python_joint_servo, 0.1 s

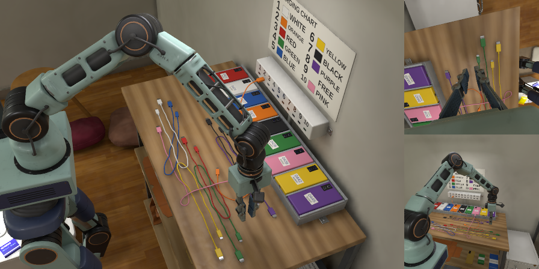R joints 3 53 -35 87 34 50 32, 540 -253 92, 1 -3 -100, -99 -17 0, 19. Torso joints 436. Base. Camera 240 -873 1087, 19 68 -71, 96 -28 -1
arm.servo_j([0.050, 0.919, -0.605, 1.517, 0.595, 0.870, 0.552])
arm.gripper.move(0.019)
torso.move(0.436)
base.move(0.000, 0.000, 0.000)

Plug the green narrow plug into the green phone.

arm.servo_j([0.093, 0.948, -0.620, 1.531, 0.638, 0.848, 0.590])
